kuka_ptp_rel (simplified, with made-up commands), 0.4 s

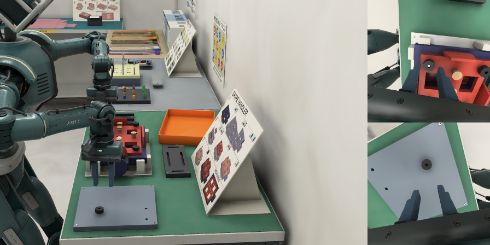R joints 71 84 -78 126 84 -86 -38, 333 -351 80, 0 0 -100, -98 18 0, 34. L joints 89 50 -94 136 86 -87 -11, 308 155 96, 0 -1 -100, 99 -12 1, 32. Torso joints 428. Base. Camera 427 -1732 763, 9 94 -34, 100 -9 2

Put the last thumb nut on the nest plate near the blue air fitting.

R: PTP_REL {A1 -3.72, A2 5.14, A3 -2.29, A4 -1.82, A5 -2.15, A6 6.13, A7 -14.70}
